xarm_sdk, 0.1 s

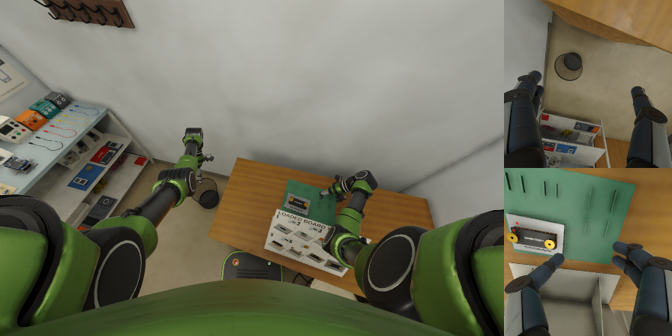R 461 -420 152, 0 0 -100, -6 -100 0, 70, tips 0 -44 144, 12 43 145, -12 43 145. L 596 304 191, 0 0 -100, -100 0 0, 126, tips 0 75 145, 12 -74 147, -12 -74 147. Base. Camera 103 2 1049, 52 2 -86, 3 -100 0
right.set_servo_cartesian([460.6, -420.1, 152.4, -180.0, 0.1, -3.5])
right.set_gripper_position(471)
right.move_thumb(0.0, -44.0, 144.0)
right.move_index(11.5, 43.1, 144.8)
right.move_middle(-11.5, 42.9, 145.1)
left.set_servo_cartesian([595.5, 304.4, 191.0, 179.8, 0.0, -90.0])
left.set_gripper_position(850)
left.move_thumb(0.0, 75.2, 145.4)
left.move_index(11.5, -74.1, 146.5)
left.move_middle(-11.5, -74.1, 146.5)
base.move(0.0, 0.0, 0.0)

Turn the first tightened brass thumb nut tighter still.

finish()
